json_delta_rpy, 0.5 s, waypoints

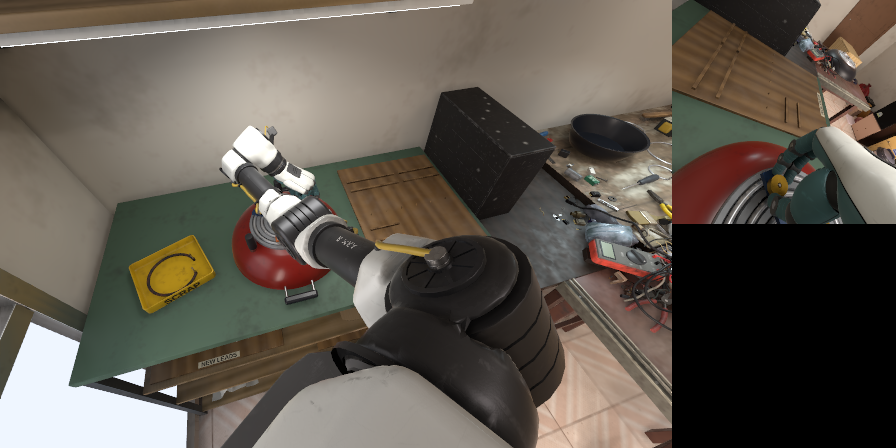R 483 -455 129, 1 0 -100, -82 -57 -1, 17, tips 15 30 124, 24 63 125, 6 61 125, -10 43 56, -22 42 51. Base. Head -51 51. Camera 41 -63 732, 40 -49 -78, -78 -63 0

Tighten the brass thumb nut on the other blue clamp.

{"arm": {"position": {"x": 0.1, "y": -0.8, "z": 5.7}, "rotation": {"roll": 0.2, "pitch": 0.2, "yaw": 45.7}, "grip": 0.27, "thumb": {"thumb_x": -0.8, "thumb_y": -3.7, "thumb_z": 0.1}, "index": {"index_x": 0.2, "index_y": 3.7, "index_z": -0.1}, "middle": {"middle_x": 0.0, "middle_y": 5.9, "middle_z": 0.1}, "ring": {"ring_x": -0.1, "ring_y": -0.6, "ring_z": 0.3}, "little": {"little_x": 0.7, "little_y": -0.8, "little_z": 0.6}}, "base": {"forward": -0.1, "left": 0.0, "turn_left": 0.0}, "head": {"pan": 0.4, "tilt": 0.0}}
